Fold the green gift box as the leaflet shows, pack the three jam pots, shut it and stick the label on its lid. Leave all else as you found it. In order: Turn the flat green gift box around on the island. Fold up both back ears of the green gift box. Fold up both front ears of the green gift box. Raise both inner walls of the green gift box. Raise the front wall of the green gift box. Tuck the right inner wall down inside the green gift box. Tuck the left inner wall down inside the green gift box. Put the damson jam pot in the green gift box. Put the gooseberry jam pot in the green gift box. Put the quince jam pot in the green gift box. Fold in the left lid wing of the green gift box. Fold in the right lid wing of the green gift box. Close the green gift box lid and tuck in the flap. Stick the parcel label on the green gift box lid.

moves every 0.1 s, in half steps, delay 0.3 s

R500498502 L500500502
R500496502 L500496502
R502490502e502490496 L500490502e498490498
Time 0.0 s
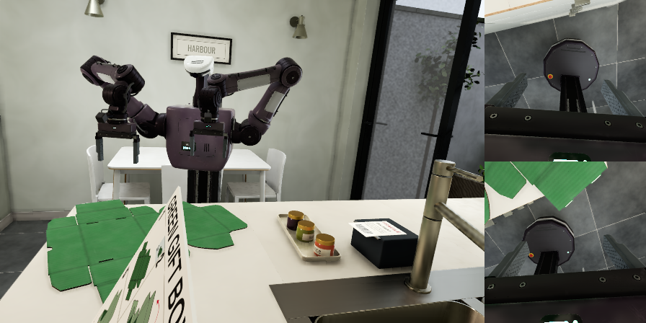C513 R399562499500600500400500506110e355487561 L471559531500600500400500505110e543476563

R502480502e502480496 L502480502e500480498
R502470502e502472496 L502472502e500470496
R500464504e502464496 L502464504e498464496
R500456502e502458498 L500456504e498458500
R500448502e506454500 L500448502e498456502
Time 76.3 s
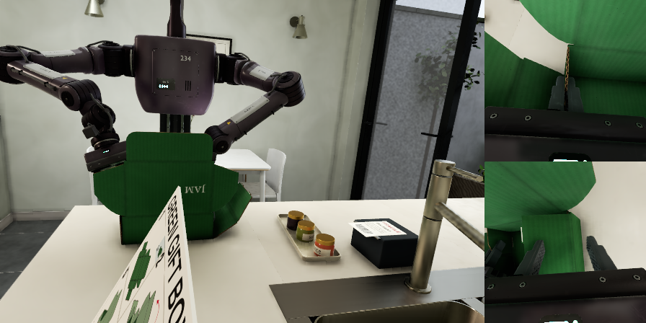C513 R429568432541583463409534476062e331490482 L483584442522561424404500472002e537493503

R508540504494498530500
R506534504492500531487
R504532502494500528500
R508532506495498520500
R502534504499498512500e529506488
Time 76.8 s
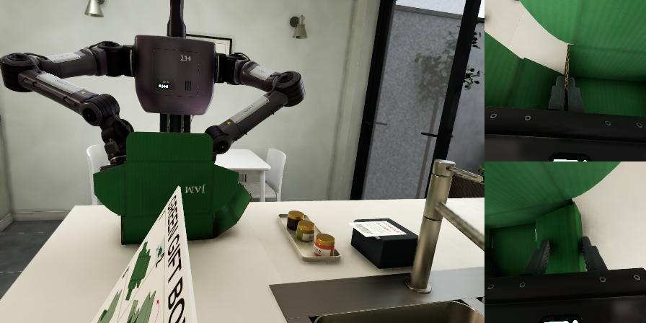C513 R433578433530586459406521474046e343495475 L483584442522561424404500472002e537493503

R498530502502498504490e510504497
R490514499502500500482
R486504499502500498490
R488502499500500500490
R490498499500500504490
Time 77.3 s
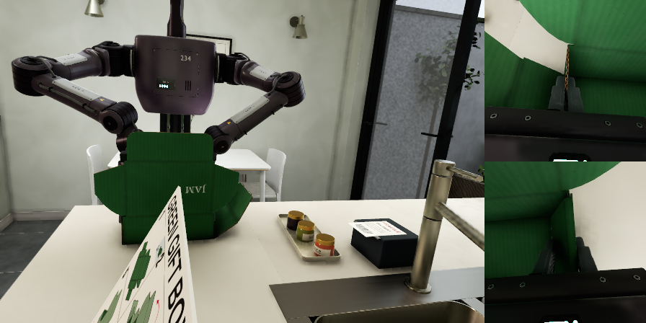C513 R432585433512588454404499473026e352496470 L484584442522561424404500472002e537493503

R490498499500500504490
R492500498500500504490
hold
R492500500498500506490
R494500500498500506491
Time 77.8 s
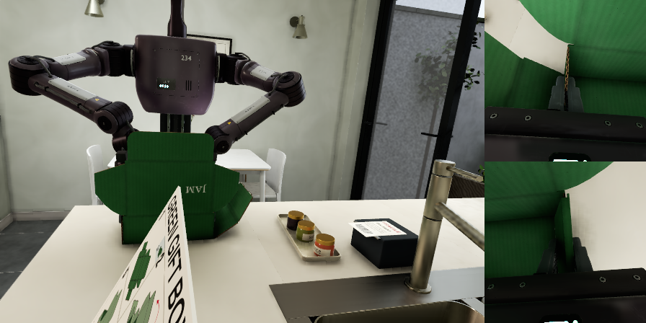C513 R431585432514588455404502473021e349496472 L484584442522561424404500472002e537493503

R496502500498500506492
R496502500498500504493
R498502500498500504493
R498502500500500504494
R502502502500500502495
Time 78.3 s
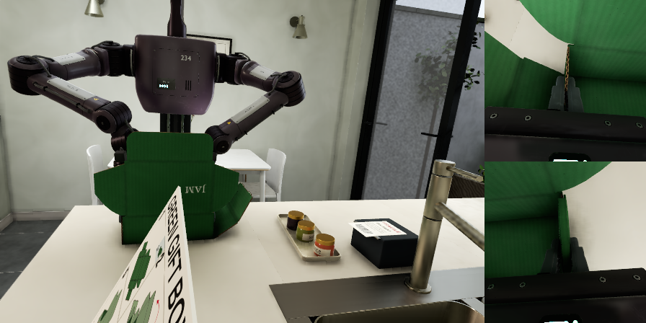C513 R430585432514588455404502473013e349496472 L484584442522561424404500473002e537492503

hold
hold
R502512502502500500507
R502524502
R502534502
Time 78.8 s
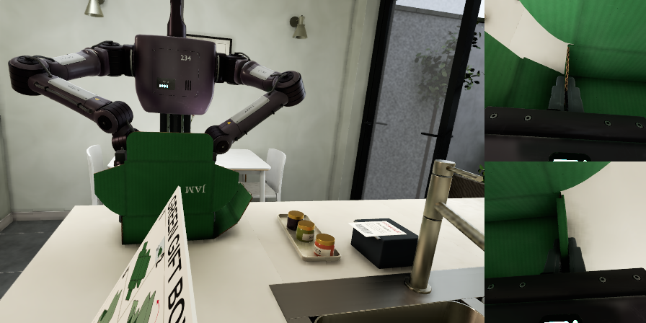C513 R429585432512588454404500474009e350496471 L484584442522561424404500473002e537492503

R500546502
R500556502
R500564502
R500570502502500500500e512522501
R500572502e514520499
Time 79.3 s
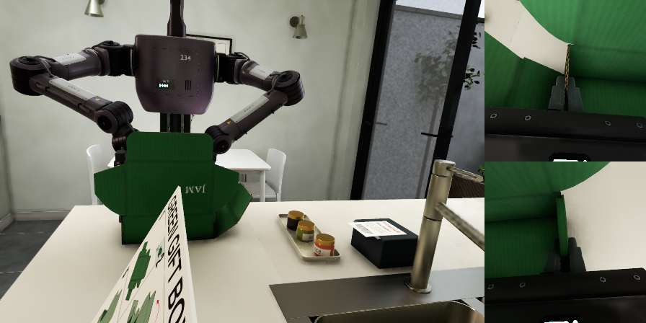C513 R429585432512588454404499474009e350497471 L484584442522561424404500472002e536492503

R502544500e510514499
R502542498
hold
hold
hold
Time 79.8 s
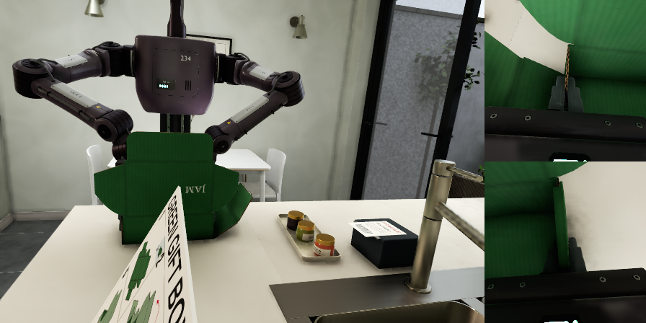C513 R429591433512589456404500474010e352498471 L484584442522561424404500472002e536493503

hold
L502502496500500500500
hold
hold
hold
L502502496500500500528
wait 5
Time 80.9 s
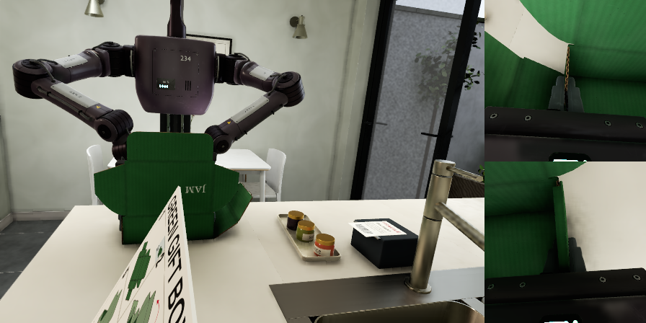C513 R429591433512589456404500474009e352498471 L484584442522561424404500472002e537493503

hold
L500504496
R502534498 L498492504504502502500
R502516498 L491464523512502503500
R502504498 L488438539518502505500e545544557
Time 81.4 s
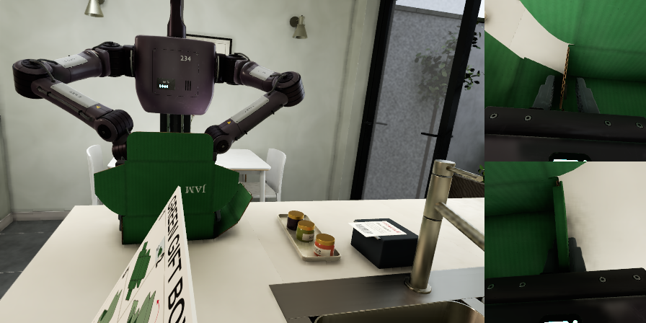C513 R429591433512589456404500474009e352498471 L484584442522561424404500472030e537493503

R504502498 L495426546520502507500e535554558
L501422548519502509500e519542543
L513424551521504515500e522508537
R500500502 L527428555525506519532e540464538
L555448545521504521500e562446573
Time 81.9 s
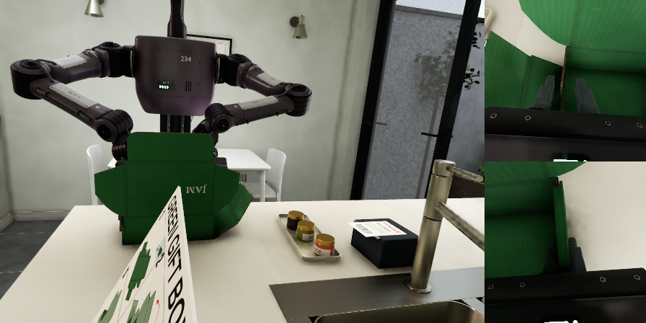C513 R430591432512589456404500473009e351498471 L482573448518571432403499474030e545501514

L576472530513502523500
L589490519507500526500
L595500511503498524500
L594504505501498522500
L590508503499498522500
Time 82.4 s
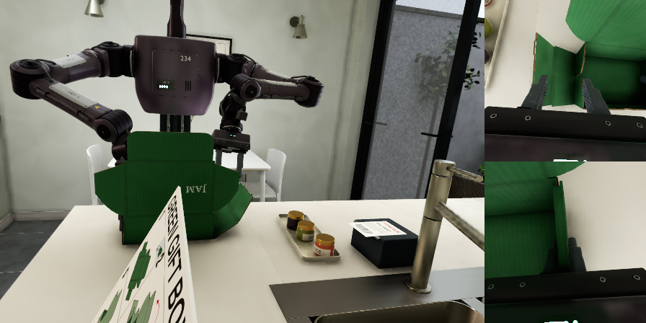C513 R430591432512589456404500473009e351498471 L496557460500584446404485477057e558494533

L568530496499500518500
L543556489501500510500
L517574483
L499576482500500502500
L493550488
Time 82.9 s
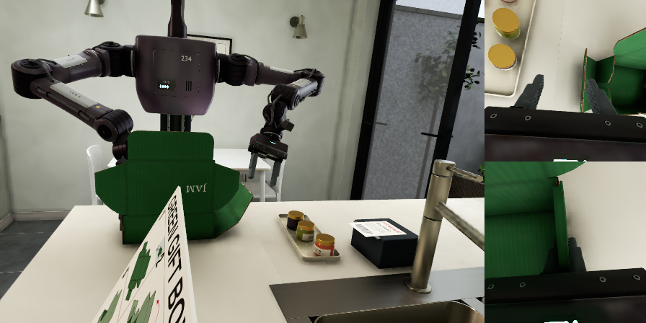C513 R430590432512589456404500473009e351498471 L519562461484583447409467475062e565484561

L496518498
hold
L498498504
hold
hold
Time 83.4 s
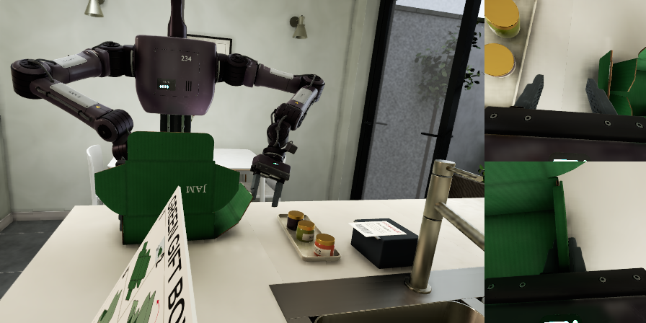C513 R430591432512589456404500473009e351498471 L520575457483583447409466475062e564490557

hold
L496498500
hold
hold
hold
L478486495
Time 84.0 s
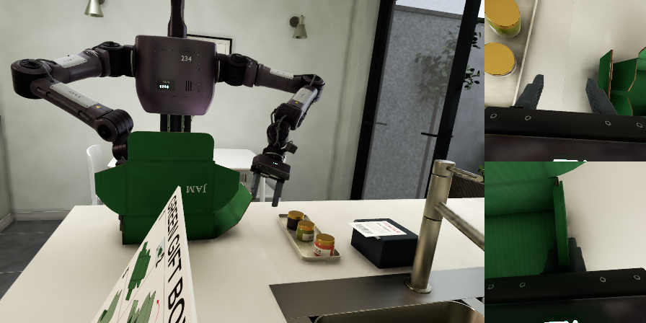C513 R430591432512589456404500473009e351498471 L520574457483583447409466475062e564490557

L457474490
L451470487e496504466
L451470489
L451472489
R500502500 L449476489
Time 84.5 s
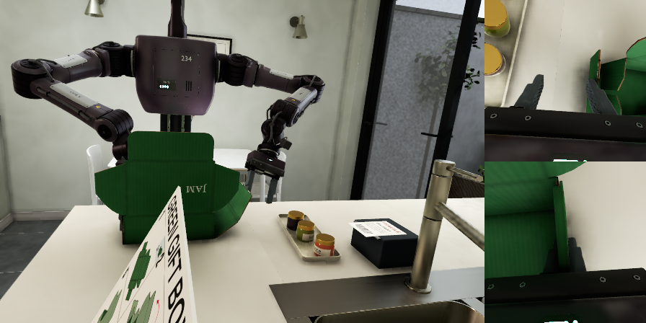C513 R430591432512589456404500473009e351498471 L515572456483583447409466475062e564491555

L447480487
L445484487
L445490487
L445496487
L445500487
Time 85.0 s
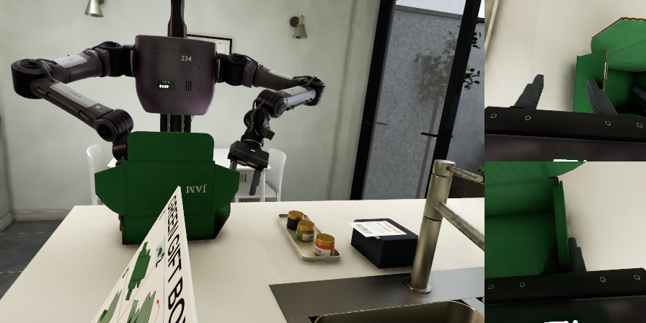C513 R430591432512589456404500474009e351498471 L501565452483583447409466475062e562493546

L445506487
L449516487
L455528491e474518459
L466538494
L474544496502500496494
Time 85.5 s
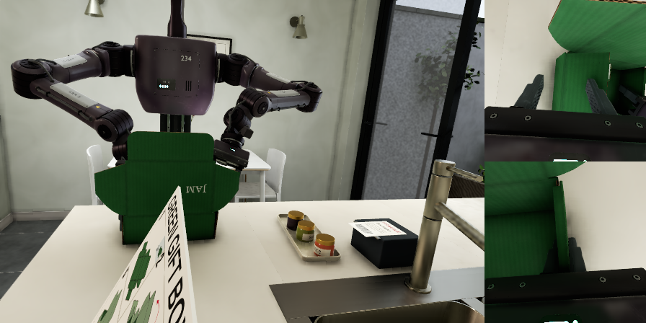C513 R430591432512589456404500474009e351498471 L486565448483583447409466475062e557498534

L478546497505500486500
L482544499507500476484
L488540501508500469500
L494534500508500467476
L496530502508502471500
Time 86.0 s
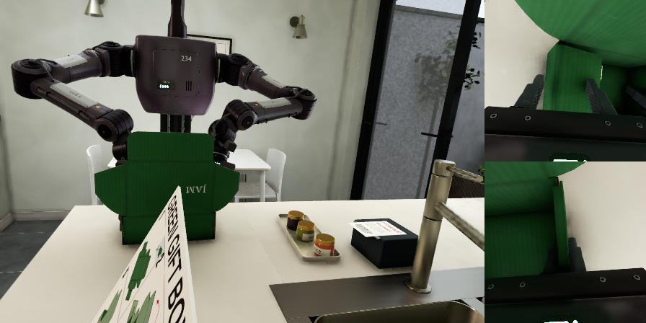C513 R430591432512589456404500474009e351498471 L479576446490585449407473474062e551504525

L494532502507502480500
L498532504505500490500
L504530506504500498490
L512514507502500500482e508494504
L514502507500500502490
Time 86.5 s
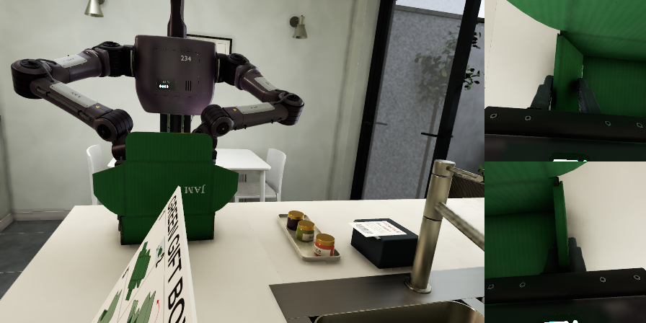C513 R429591432511589456403499474009e351498471 L479584446513588454404500473034e538509512

L510494503500500500491
L506492502500500500491
L502492502500500500494
L502494502500500500494
L500496502500500500495
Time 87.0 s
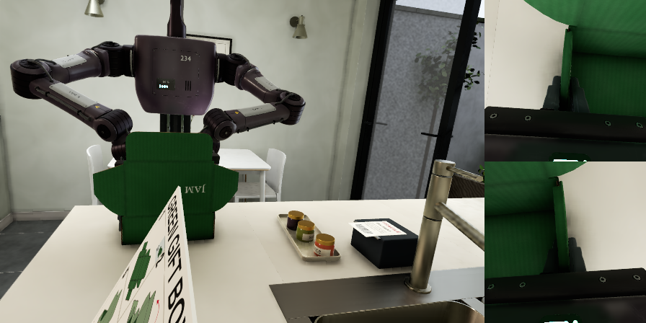C513 R429591432512589457404500474009e351498471 L482586447513588455404500474012e539508513

L500498502500498500495
hold
hold
hold
hold
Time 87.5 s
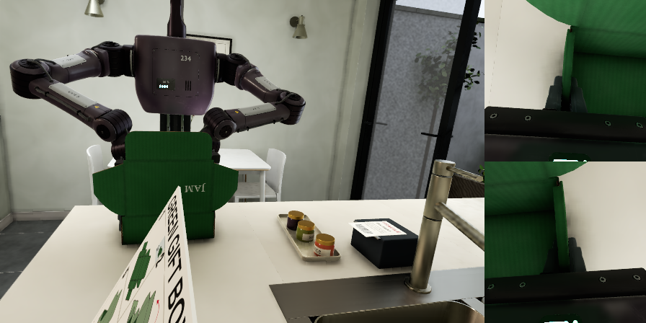C513 R429591432512589456404500473009e351498472 L482585447513588455404501473008e539508513

hold
hold
hold
L498508502500500502507
L498518502
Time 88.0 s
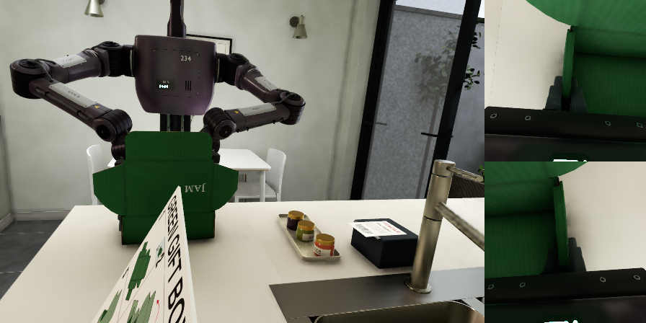C513 R429591432512589456404500473009e351498472 L482585447514588455404501473008e539508513

L498526502
L500534504
L500542504
L498546504
L498548504
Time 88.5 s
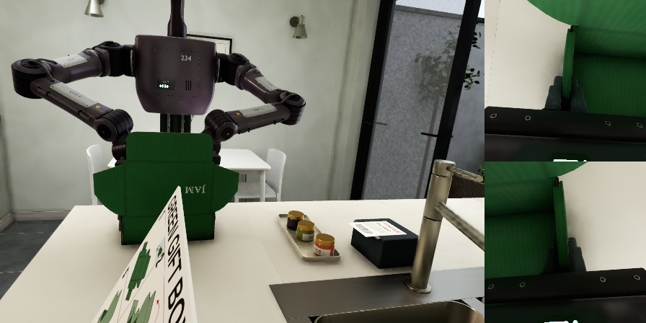C513 R429591432511589456403499474009e351498471 L482587446513588454404500473009e540509513

L498550504
L498548504502500500507
hold
hold
hold
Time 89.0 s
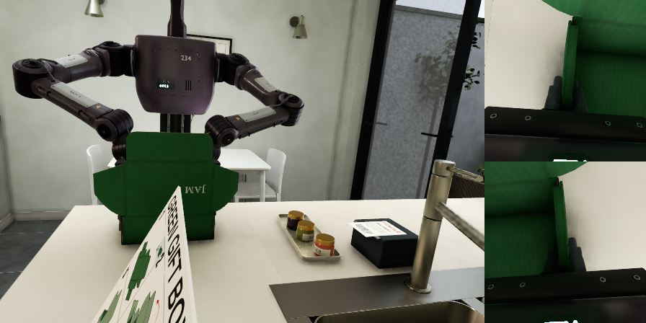C513 R429591433511589456403499474009e352498471 L482591447512589456404500474010e539510513

hold
hold
hold
R504500500496498498490 L500520502496500498490
R506498500 L502502500e504494500
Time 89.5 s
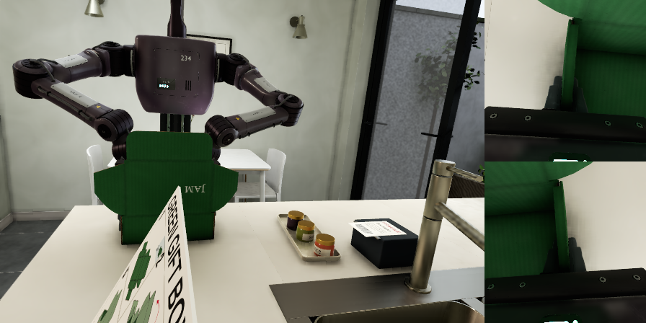C513 R429591433511589456403499474009e352498471 L482591447512589456404500474009e539510513

R512500499496506498500 L509500489496506498500
R518502501496512496521 L519500477496512498520
L515502487496510500500
L508502498
hold
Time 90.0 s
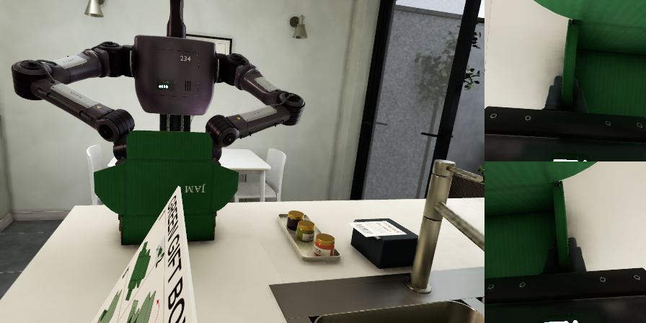C513 R430591432510589456403499477009e352499471 L483591444511589456403500477009e539509513

R506504504498500498500
hold
R502498504 L500500506
R499470516500498500500 L499472518502504500500
R496436526502494502500 L498438528504508500500
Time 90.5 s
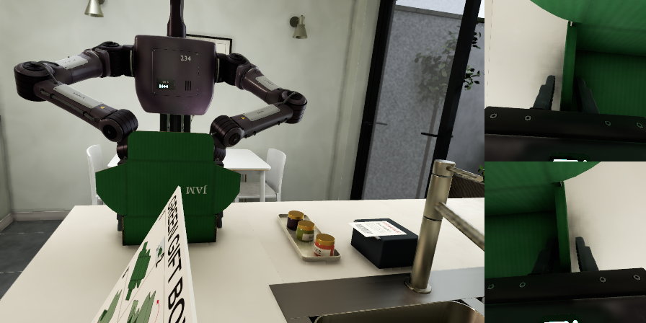C513 R431590432509589455402500479030e354500471 L485590443509588454402500479030e541507514

R494416530504492502500e484464497 L496418534506508500500e514470495
R492416533504490502500e484460495 L496418536508508500500e510466491
R488424527506486502500e480462499 L502426530508514500500e514468499
R485438519508482504500 L505442526510520499500e520460503
R485462511510476503500 L511464517510524499500e522456507
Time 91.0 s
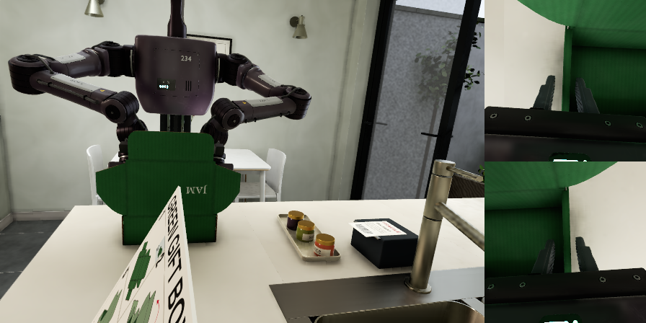C513 R430577437511590458403500474030e351495471 L484577449507590457401500485030e544504515

R480478503508470502500 L517482511510530499540e523470517
R472466496498462494500 L523494511510540495500e521482523
R465444490487454487500 L525498513510548491500
R459432490483450483500 L525498513509552489500
R457432490483448481500 L525498513509554489500
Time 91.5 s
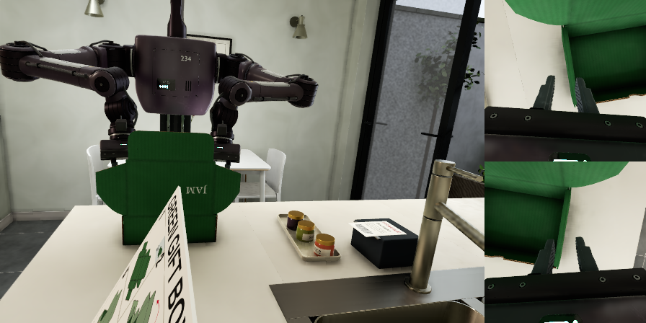C513 R426565440518593467412500453030e343487473 L487566453498593464400501508030e549494517

R459434486483448479500 L529498510509554489500
R465436482483450479500 L531500510509554489500
R468442474485450477500 L531500510509554489500e504482500
R474444465489450475500 L531498510507556490500e504470498
R478450459490452473500 L533498510507556490500e502472496
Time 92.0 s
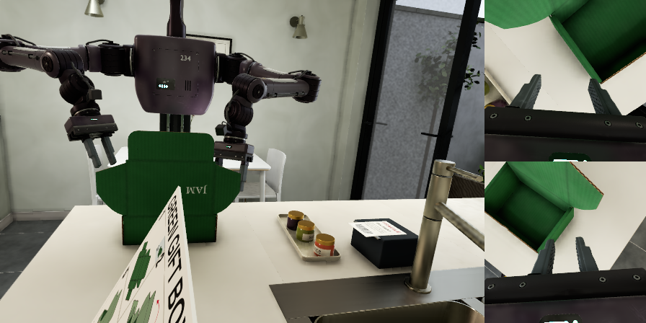C513 R415547437548582470443503418030e319481494 L494565456492597476417507555070e554490522

R481454453492452468500 L533498510509554489500e500466492
R483458449494452466500 L535498512509554489500e497466490
R485460445496454466500 L539498508507554490500e495466488
R485464449498456468500 L541500508507552490500e497470490
R487464453498460470500e585470409 L543498508506548492500e496472494
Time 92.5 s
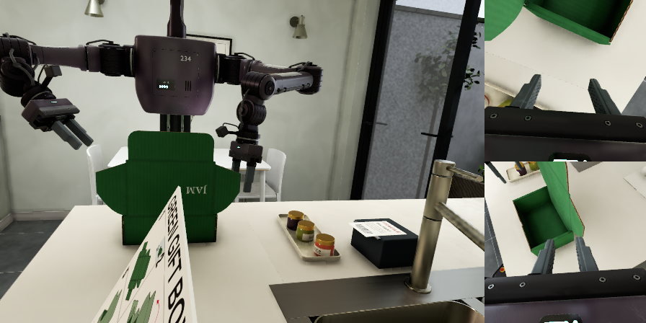C513 R408533425577563492486503401030e315480500 L503565458492599488457507590070e555483522

R492472466497474480500 L549498509506550492500e500470498
R495482488 L560496507506552492500e498466498
R498496506 L572498506504554494500e498466502
R498498508500500500500 L584496501502554496500e500476506
R500496504 L596498494502550496500
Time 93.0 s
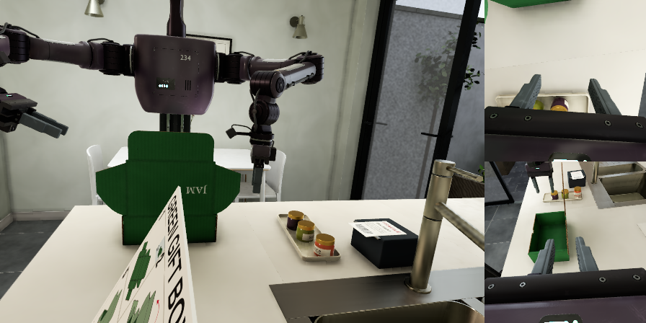C513 R404525412589542518520500402030e331475480 L515565459497600497505503600070e555474522

L600508492502546498500
L582528491500536500500
L550550495498522500500
L522544501498510498500
L506518504
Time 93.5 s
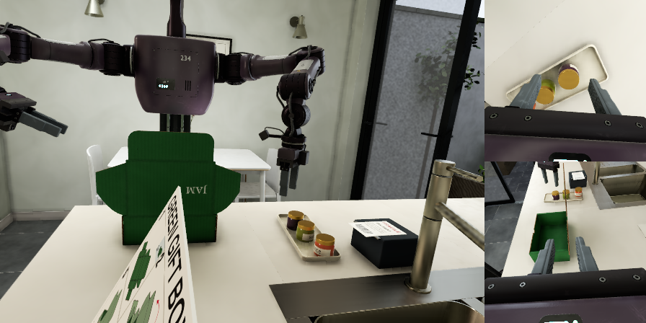C513 R404525413589542518520500402030e332475480 L539566458500600500549500587070e556469525

hold
L496498504500500500500
hold
hold
hold
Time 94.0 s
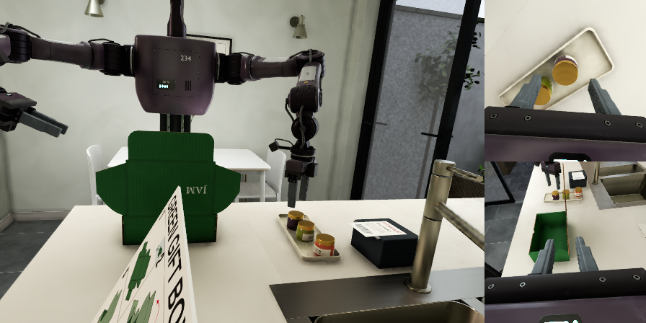C513 R404525413589542518520500402030e332475480 L544573458500600500555500584070e556472525

R500500506 L502500502
hold
L500498504
hold
hold
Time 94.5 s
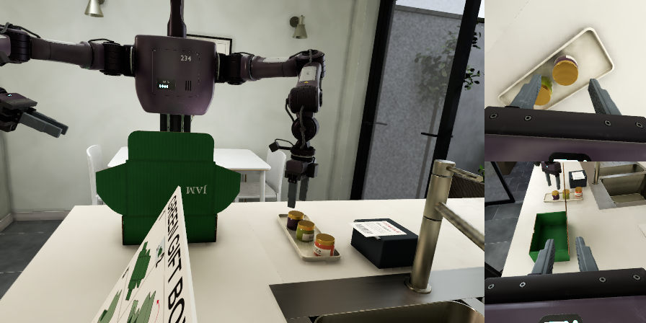C513 R404525413589542518520500402030e332475480 L544574458500600500555500584070e556472524

L500524502
L502546502
L502552502
L500544502
L500540502
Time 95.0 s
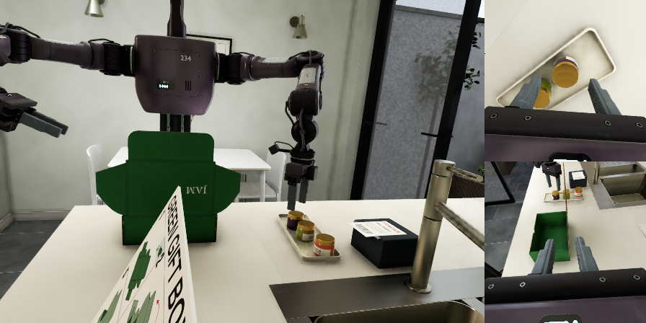C513 R404525413589542518520500402030e332475480 L544577458500600500555500584070e556473524

L500536504500500500460
L500522502500500500460
L500506502498500500460
hold
L500498504500500500460
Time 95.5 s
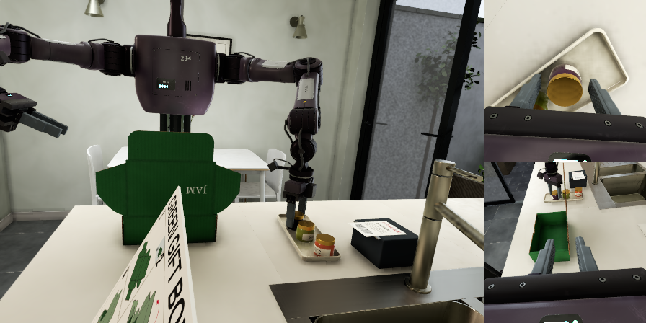C513 R404525413589542518520500402030e331475480 L544589458500600500555500584070e554479521

L500498502500500500460
L498490502500500500490
L498458502500500500490
L500424502500500500490
L498406504
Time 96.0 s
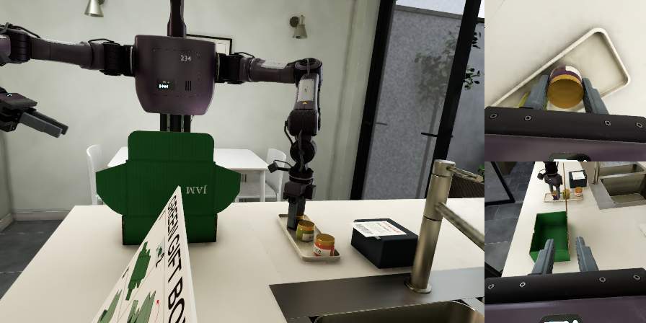C513 R404525413589542518520500402030e331475480 L544589458500600500555500584047e554479521

L490408505500496500500
L464420506500484500500
L434438510502474500500
L410466511502464500500e489488481
L396488510500458500500e482496469
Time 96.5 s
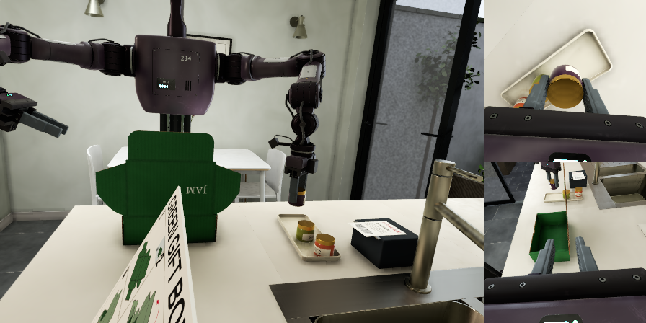C513 R404525413589542518520500402030e331475480 L543568458500600499552501585047e557472526

L390500508500460500500e471496454
L390502502500464502500e463492444
L391502494500468502500e454492439
L393502488500474500500e446502433
L393498482500478500500e436492432
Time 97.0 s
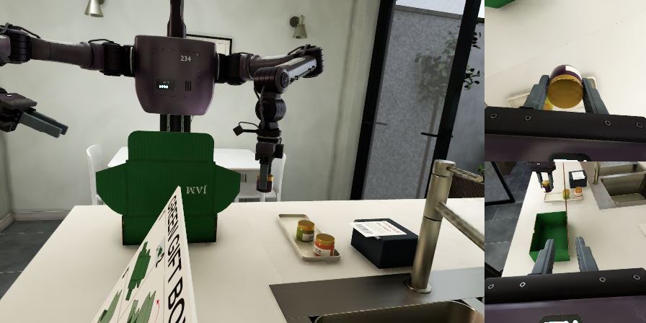C513 R404525413589542518520500402030e332475480 L517563459500600500521500598047e554469521

L395498478500482502500e426488432
L396498474500484500500
L396500474500484500500
L396500474498484502500e413500447
L396500474498484502500e407492453
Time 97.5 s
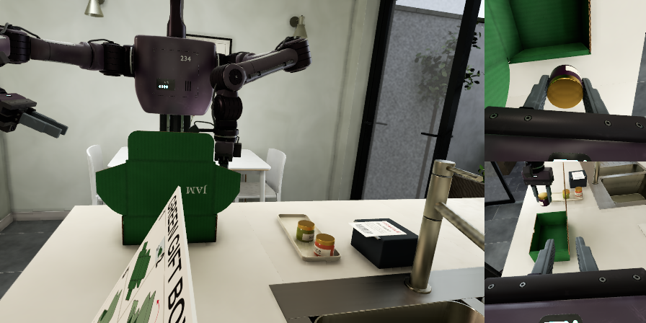C513 R404525413589542518520500402030e332475480 L487563454500600500499500600047e539466504

L400498474498486500500e406502459
L400502476500486500500e406518465
L411514479500490500500e410522473
L429526486500494500500
L462520494498496500500
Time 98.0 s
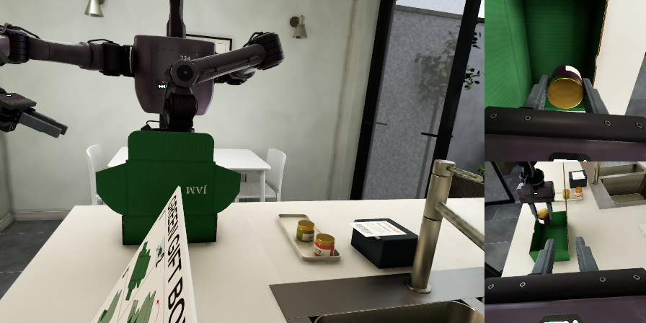C513 R404525413589542518520500402030e331475480 L458564446500600500484500599047e515467490

hold
hold
L504496504
L502502502
L500524502
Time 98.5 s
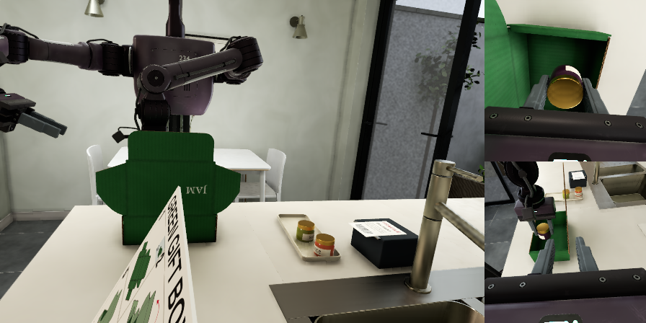C513 R404525413589542518520500402030e331475480 L445568443501600500480500598047e500471486

L500546504
L502556502
L502556504
L502552504
L502546504
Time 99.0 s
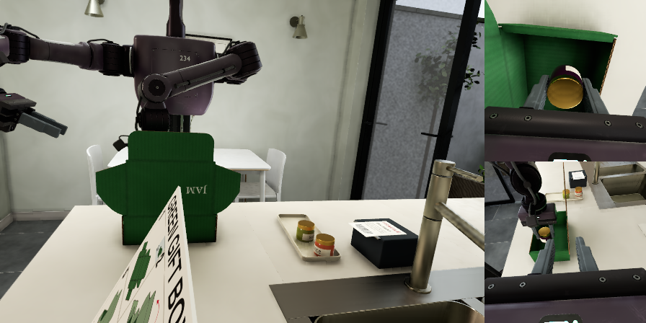C513 R404525413589542518520500402030e331475480 L445575443500600500480500598047e499475486

L502536504
L502526504500500500519
L502512502
L502502504
hold
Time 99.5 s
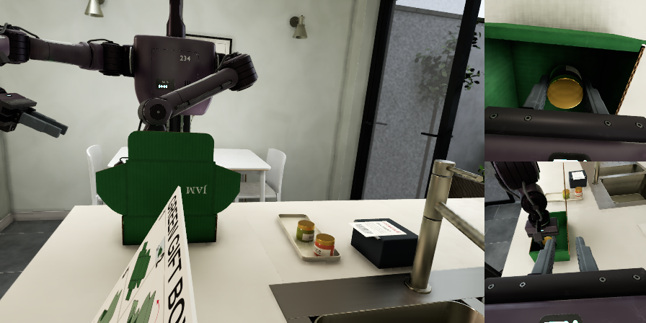C513 R404525413589542518520500402030e331475480 L445588443500600500480500598047e496483486

hold
hold
L502494502
L502468502
L502438504e506458498
